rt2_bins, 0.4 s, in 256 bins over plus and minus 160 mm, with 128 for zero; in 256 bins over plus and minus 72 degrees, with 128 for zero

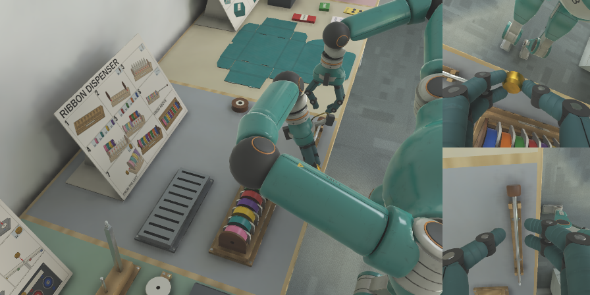R 365 -368 889, 0 4 -100, -100 0 0, 22, tips 0 -22 144, 12 18 145, -12 18 145. L 330 -83 914, -39 5 -92, -34 92 19, 16, tips 0 15 144, 12 -20 147, -12 -18 147. Base. Camera 236 762 1750, 28 -68 -68, -93 -37 -1

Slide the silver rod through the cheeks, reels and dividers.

0 128 129 104 129 128 127 196 128 127 129 128 129 129 128 129 129 159 199 126 130 150 181 252 128 128 128 128 128 128 128 128 128 128 128 128
